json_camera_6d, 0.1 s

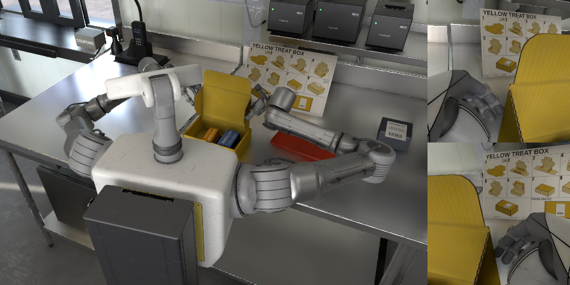R 146 -118 1440, -60 44 67, 45 -51 74, 55, tips 13 15 134, 25 86 135, 6 86 135, -11 86 131. L -71 -184 1525, 58 79 20, -45 51 -74, 54, tips 13 -16 134, 25 -86 135, 7 -86 135, -11 -86 131. Base. Camera 973, -1 -78 -62
{"right": {"position": [0.146, -0.118, 1.440], "rotation": [-0.666, -0.738, -0.108, 0.445, -0.510, 0.736], "gripper": 0.055, "thumb": [0.013, 0.015, 0.134], "index": [0.025, 0.086, 0.135], "middle": [0.006, 0.086, 0.135], "ring": [-0.011, 0.086, 0.131]}, "left": {"position": [-0.071, -0.184, 1.525], "rotation": [0.683, -0.337, -0.648, -0.446, 0.510, -0.736], "gripper": 0.054, "thumb": [0.013, -0.016, 0.134], "index": [0.025, -0.086, 0.135], "middle": [0.007, -0.086, 0.135], "ring": [-0.011, -0.086, 0.131]}, "base": [0.000, 0.000, 0.000]}

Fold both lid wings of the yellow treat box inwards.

{"right": {"position": [0.139, -0.124, 1.447], "rotation": [-0.645, -0.757, -0.106, 0.452, -0.490, 0.746], "gripper": 0.037, "thumb": [0.013, 0.016, 0.134], "index": [0.025, 0.080, 0.135], "middle": [0.006, 0.078, 0.135], "ring": [-0.011, 0.079, 0.131]}, "left": {"position": [-0.058, -0.185, 1.525], "rotation": [0.679, -0.352, -0.644, -0.450, 0.493, -0.744], "gripper": 0.036, "thumb": [0.014, -0.023, 0.134], "index": [0.025, -0.083, 0.135], "middle": [0.007, -0.079, 0.135], "ring": [-0.011, -0.079, 0.131]}, "base": [0.000, 0.000, 0.000]}
